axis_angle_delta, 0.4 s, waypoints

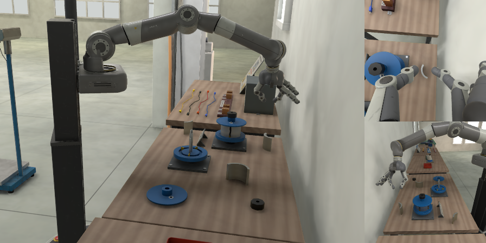R 844 -69 1074, 23 41 -88, 91 -40 6, 31, tips 0 -28 176, 30 125 157, 0 26 178, -30 125 157. Base. Camera -3 -1668 1508, 24 92 -31, 97 -24 4

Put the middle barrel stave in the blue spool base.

position: 0.0 0.0 -9.5; gripper: 3.2; thumb: 0.0 0.0 -0.1; index: 0.0 0.0 0.0; middle: 0.0 0.0 0.0; ring: 0.0 0.0 0.0
base: 0.0 0.0 0.0
